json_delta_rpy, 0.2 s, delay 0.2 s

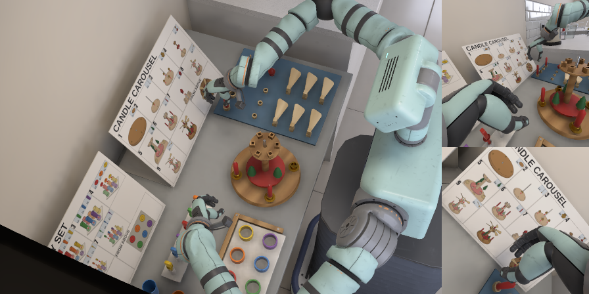R 546 -126 952, 0 0 -100, 100 1 0, 30, tips 12 19 105, 18 61 105, 3 61 105. L 424 198 991, -34 -51 -79, -84 55 1, 16, tips 13 -25 105, 18 -54 105, 3 -53 105. Base. Camera 105 699 2453, 23 -41 -89, -93 -35 -8

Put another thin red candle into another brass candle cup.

{"right": {"position": {"x": 2.4, "y": -15.6, "z": -20.0}, "rotation": {"roll": -0.2, "pitch": 0.1, "yaw": -0.1}}, "left": {"position": {"x": 0.0, "y": -0.3, "z": 0.1}, "grip": 0.21}}
